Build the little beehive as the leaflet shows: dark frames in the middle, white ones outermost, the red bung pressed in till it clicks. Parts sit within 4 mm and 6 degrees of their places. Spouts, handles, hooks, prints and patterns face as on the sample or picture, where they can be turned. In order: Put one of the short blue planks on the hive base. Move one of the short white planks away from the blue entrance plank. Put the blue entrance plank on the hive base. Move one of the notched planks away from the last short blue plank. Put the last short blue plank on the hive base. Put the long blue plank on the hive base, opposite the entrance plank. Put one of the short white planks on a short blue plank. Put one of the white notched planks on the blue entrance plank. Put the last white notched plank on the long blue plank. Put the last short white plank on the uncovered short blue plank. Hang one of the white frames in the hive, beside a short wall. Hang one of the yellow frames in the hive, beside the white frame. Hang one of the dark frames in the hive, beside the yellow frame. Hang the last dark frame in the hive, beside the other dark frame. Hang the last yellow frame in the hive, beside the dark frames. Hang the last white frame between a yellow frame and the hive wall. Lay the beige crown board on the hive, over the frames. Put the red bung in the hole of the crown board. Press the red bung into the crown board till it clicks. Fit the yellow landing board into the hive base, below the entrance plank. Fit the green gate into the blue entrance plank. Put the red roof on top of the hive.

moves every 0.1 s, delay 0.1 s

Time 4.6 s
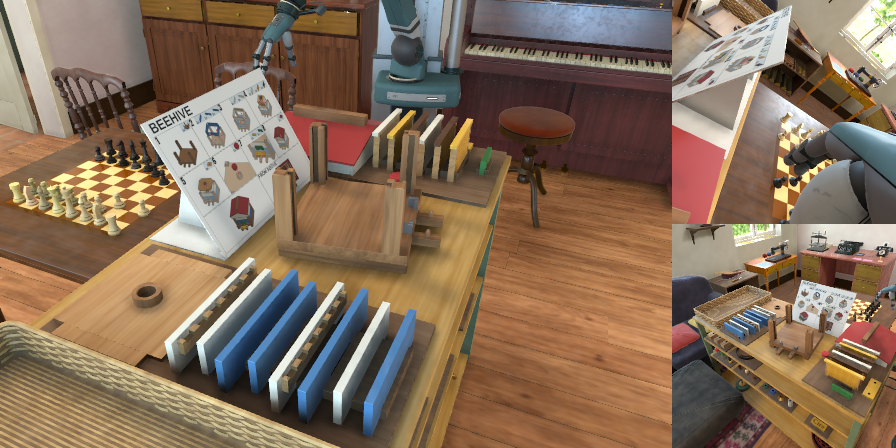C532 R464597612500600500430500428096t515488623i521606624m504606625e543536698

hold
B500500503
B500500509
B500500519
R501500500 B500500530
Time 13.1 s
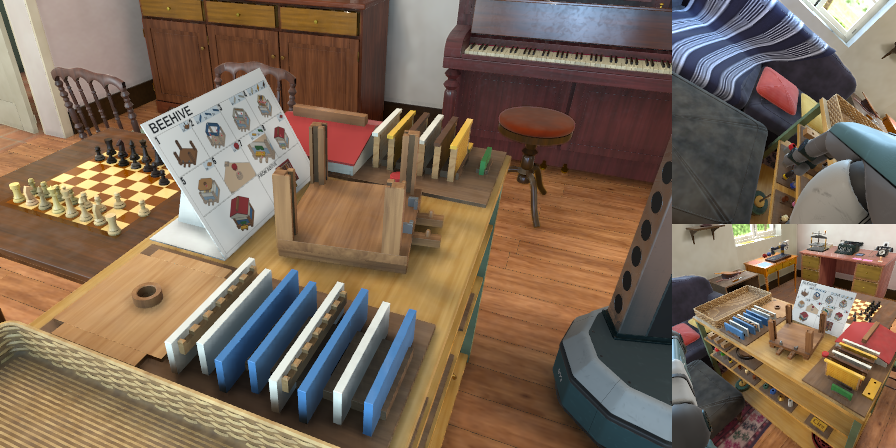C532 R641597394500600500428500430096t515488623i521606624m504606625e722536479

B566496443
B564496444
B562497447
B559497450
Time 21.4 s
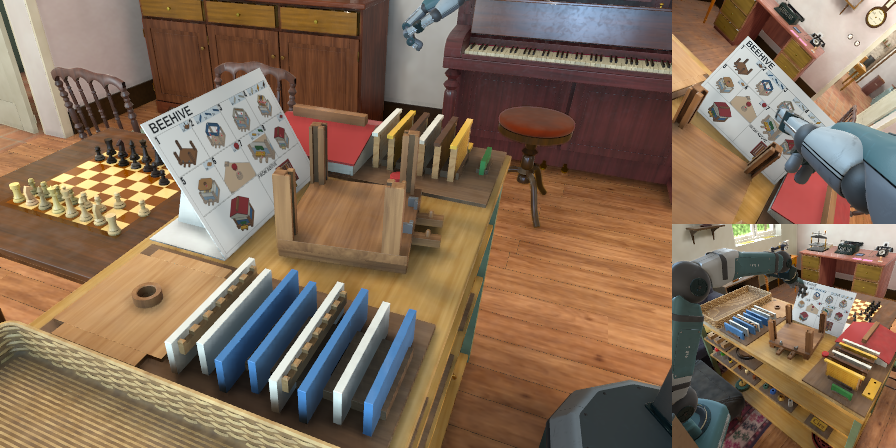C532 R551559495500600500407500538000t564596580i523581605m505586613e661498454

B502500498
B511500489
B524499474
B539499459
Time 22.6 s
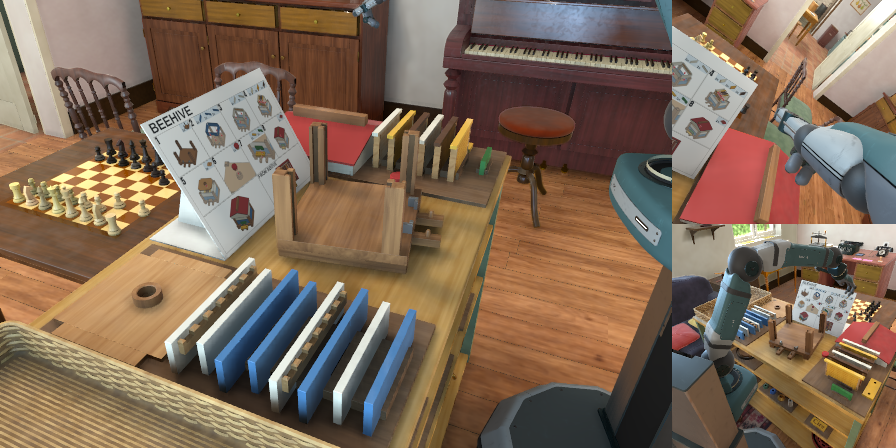C532 R531561552500600498426501568000t564596580i523581605m505584611e620497469

R497492475 B510500486
R494494478 B504500487
R490501489 B508499474
B515499455
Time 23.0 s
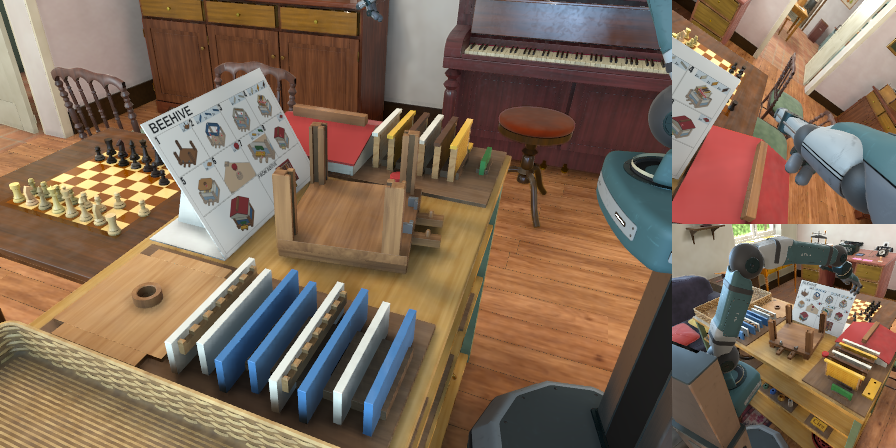C532 R535557553498600499429499570000t564596580i523581605m505584611e619496469

R484507499 B520499443
B522499439
R493507507 B522499441
B519499451
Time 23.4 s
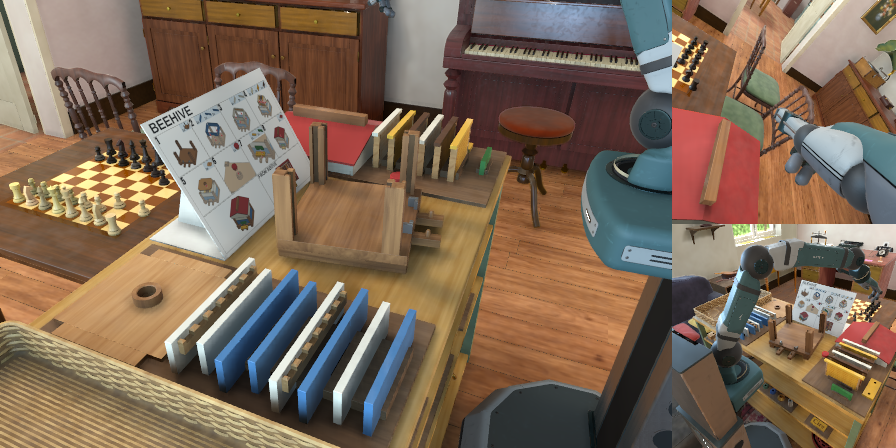C532 R542560575500600499442501582000t564596580i523581605m505584611e614498481

B512499466
R501498496 B504500485
R496503500
hold
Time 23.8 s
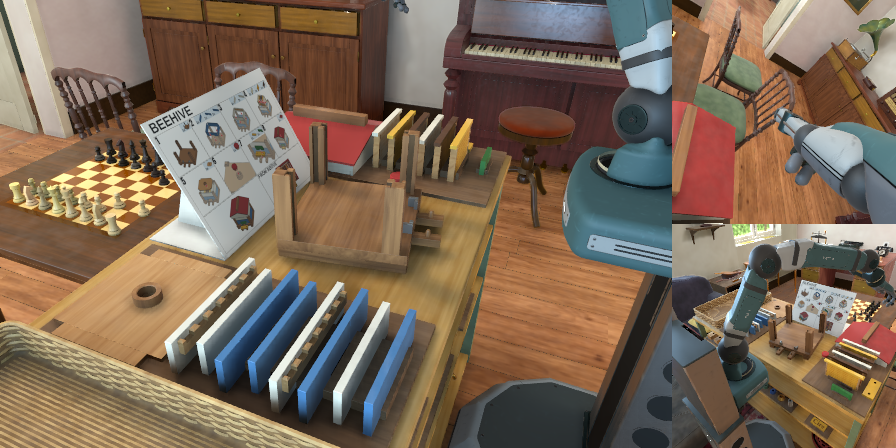C532 R551559585500600500450500586000t564596580i523581605m505584611e614498486

hold
hold
hold
hold
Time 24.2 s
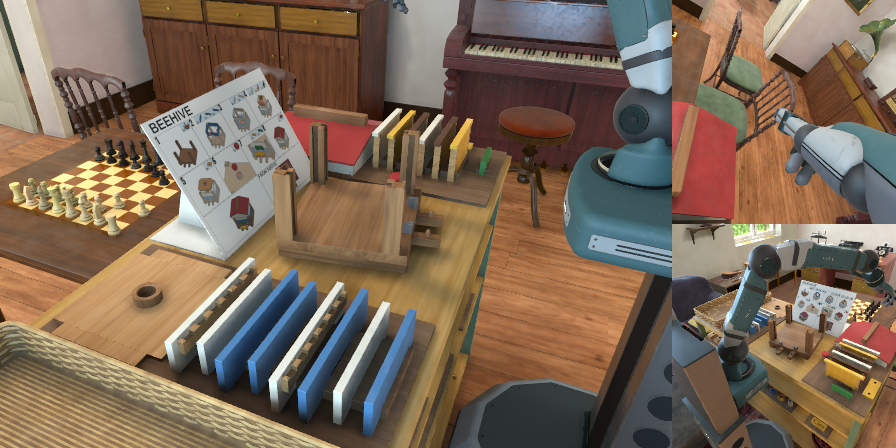C532 R551559584500600500449500586000t564596580i523581605m505584611e614498486

hold
hold
R499502491500496498500i499487493m500485492
R498504481501491495500
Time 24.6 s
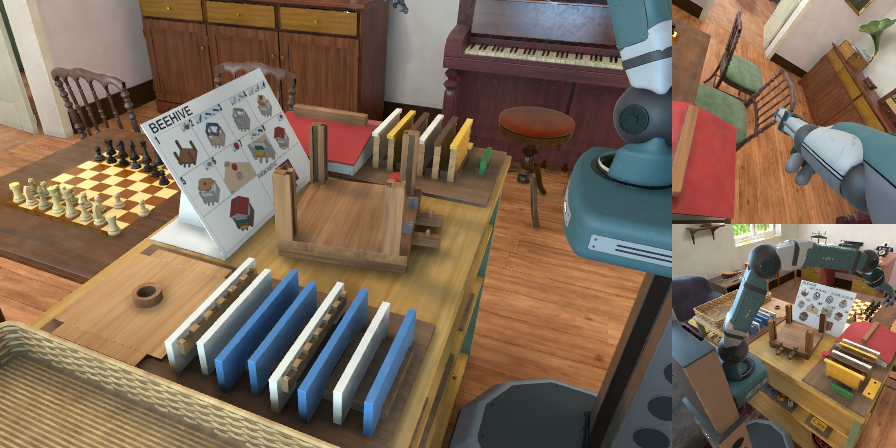C532 R551560583501600500448501585000t564596580i523577603m505580609e614497485

R497506471502487493500i500496498m500496497
R496507465502485492500i500497498m500497498
R495508462501483491500t499500499i500496497m500496497
R494509462501483491500
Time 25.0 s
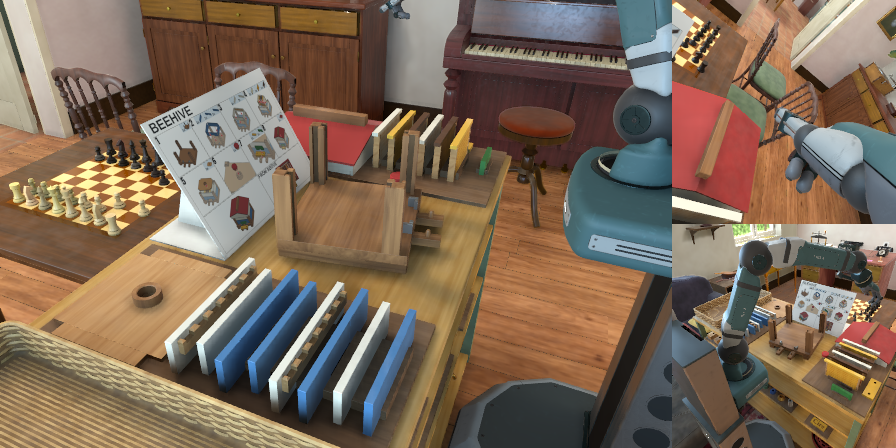C532 R550562569512599504431505572000t563596580i523568597m505570603e616494478

R494509462502482492500t501499500i500498499m500498499
R494508461502482492500
R495508461501483492500
R494508462501483492500
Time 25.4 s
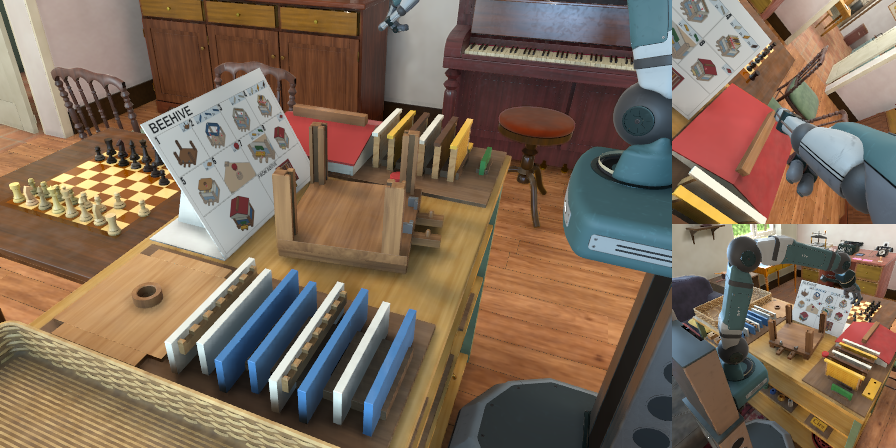C532 R548566556520597511417512554000t564595580i523566596m505568602e618492472

R494508462501482493500
R494508461502482493500
R494509461501482493500
R493509461501482494500
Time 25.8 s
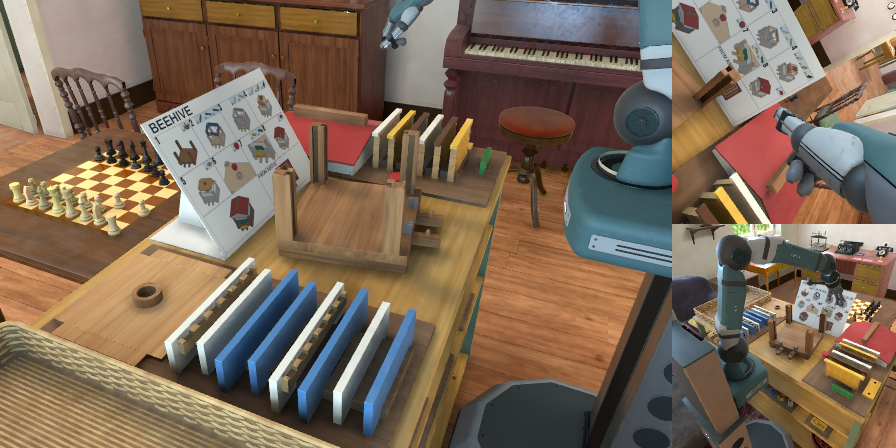C532 R546570538527594520406521528000t564595580i523566596m505568602e621490464

R493508462501482494500
R494508462501482494500
R494508462502482494500
R494508461502481495500
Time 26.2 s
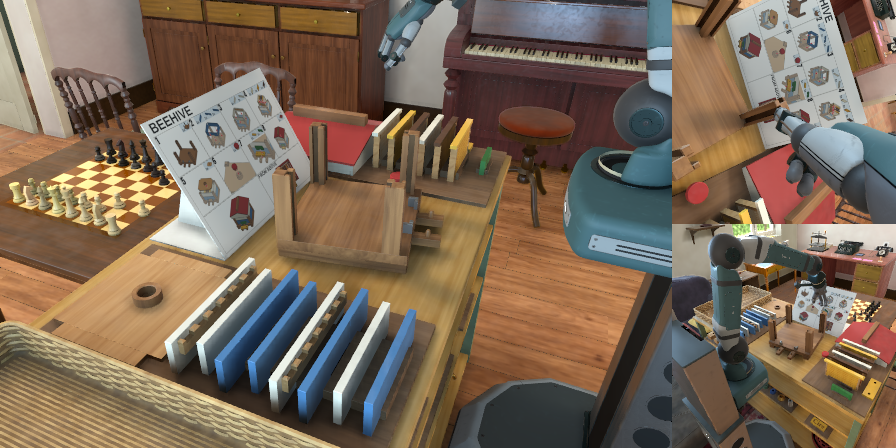C532 R544573523529591531404529502000t564595580i523566596m505568602e624489460

R493508461501482495500
R493508461501482495500
R493509462501481495500
R494509461501481495500
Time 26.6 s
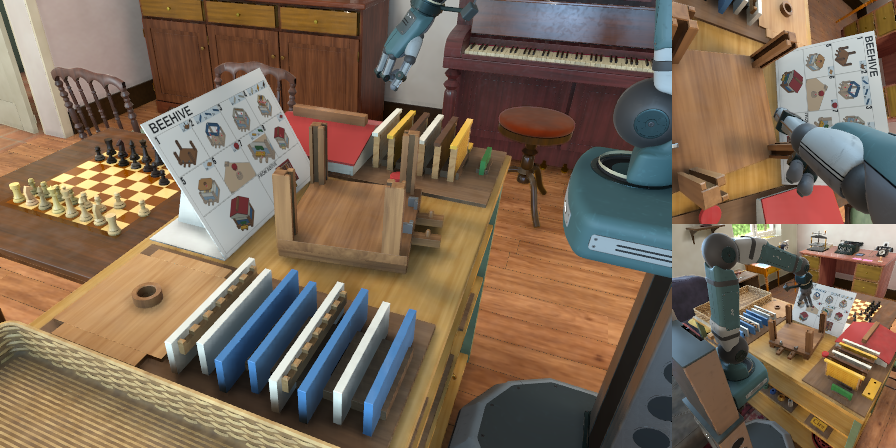C532 R541577508525588541410537477000t564595580i523566596m505568602e626489457

R494508461501482495500
R494508461501482496500
R493508461501481496500
R493508461502481496500
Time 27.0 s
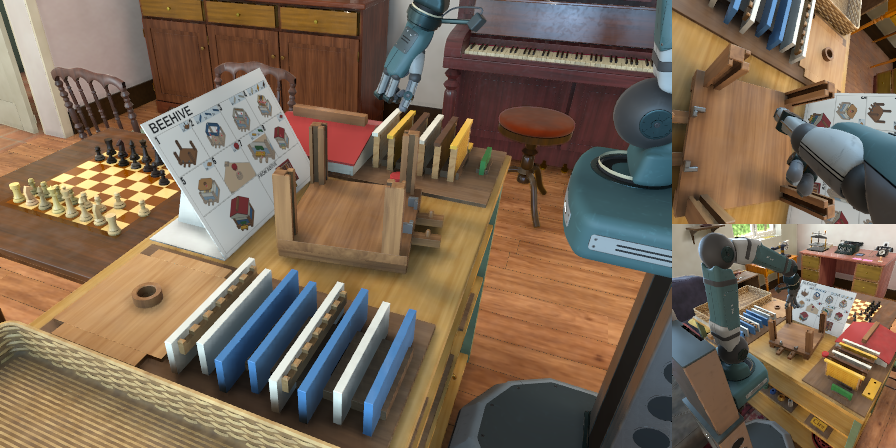C532 R538580492518585549422543454000t564595580i523566596m505568602e626489455

R494509461501481496500
R494509461501481496500
R494508461501481496500
R494508461502481496500
